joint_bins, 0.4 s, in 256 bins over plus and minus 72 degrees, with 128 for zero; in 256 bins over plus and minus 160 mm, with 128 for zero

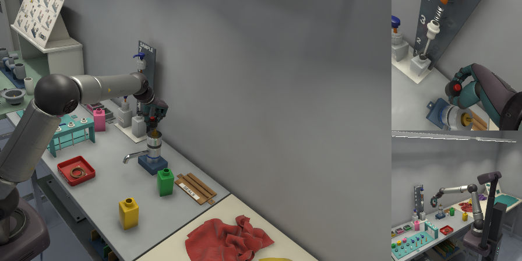R joints 30 32 38 81 -31 38 18, 669 -25 172, 0 0 -100, 100 -3 0, 36, tips 15 20 124, 24 71 126, 6 70 125, -10 41 57, -22 41 51. Torso joints 564. Base. Camera -160 -702 857, 72 41 -55, 56 -82 13

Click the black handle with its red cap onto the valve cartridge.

161 126 154 130 146 138 87 55 128 128 128 128 128 128 128 128 128 127 129 127 128 128 128 128 128 128 128
